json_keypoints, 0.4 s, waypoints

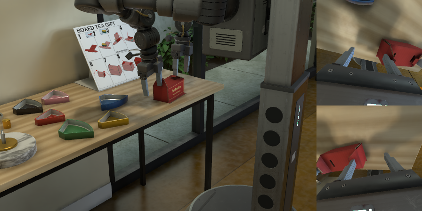R 357 -70 86, 0 11 -99, -1 -99 -11, 83. L 358 150 77, 0 -14 -99, -2 -99 14, 84. Base. Camera -482 1398 624, 51 -77 -38, -84 -54 -2
{"right": {"points": [356.5, -83.6, 205.6, 357.2, -18.9, 92.0, 356.2, -121.7, 80.6]}, "left": {"points": [358.3, 166.8, 196.1, 357.0, 98.5, 84.5, 358.9, 201.6, 70.0]}, "base": [0.0, 0.0, 0.000]}

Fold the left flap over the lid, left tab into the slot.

{"right": {"points": [356.8, -78.5, 201.2, 357.4, -17.9, 85.4, 356.2, -121.4, 77.7]}, "left": {"points": [358.7, 168.0, 195.9, 357.4, 99.3, 84.5, 359.3, 202.8, 69.7]}, "base": [-0.1, 0.0, 0.000]}
